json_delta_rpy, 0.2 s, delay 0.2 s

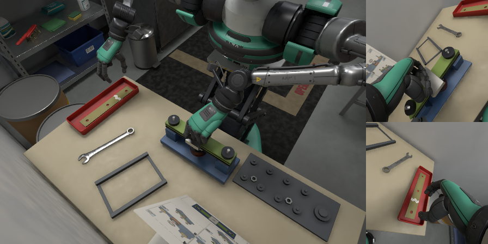R 402 -338 954, -1 1 -100, 98 -20 -1, 54, tips 15 12 125, 24 81 125, 7 81 125, -10 40 66, -22 39 60. L 445 79 953, -1 1 -100, -91 42 1, 4, tips 17 -33 107, 18 -60 108, 6 -43 64, -10 -41 57, -22 -41 52. Base. Camera 772 282 1542, -46 -38 -80, -60 80 -3

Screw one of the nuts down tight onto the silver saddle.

{"left": {"position": {"x": 0.4, "y": -1.0, "z": -0.1}, "rotation": {"roll": -0.3, "pitch": 0.1, "yaw": -16.6}, "grip": 0.00, "ring": {"ring_x": -0.4, "ring_y": -1.1, "ring_z": -0.6}}}
